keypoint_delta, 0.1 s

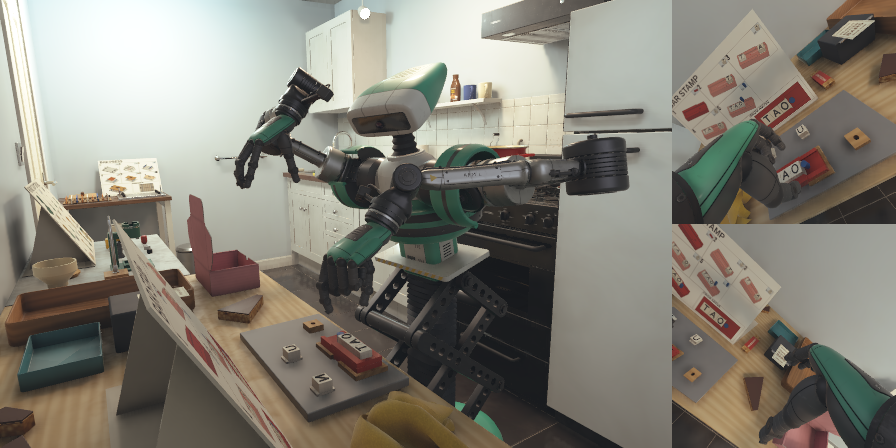R -137 81 929, 0 100 0, -81 0 -59, 96, tips 15 -12 123, 21 106 124, 4 106 125, -13 107 122, -28 104 102. L 8 268 699, -4 100 -3, 87 5 49, 33, tips 15 -13 124, 15 -80 125, 7 -42 70, -10 -41 62, -21 -40 57. Base. Camera 371, -1 19 98, 100 4 0

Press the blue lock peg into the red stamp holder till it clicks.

R500500500 L520471491501499502509502506t500500501i500501501m499498503r500500502l500500501 B500500500
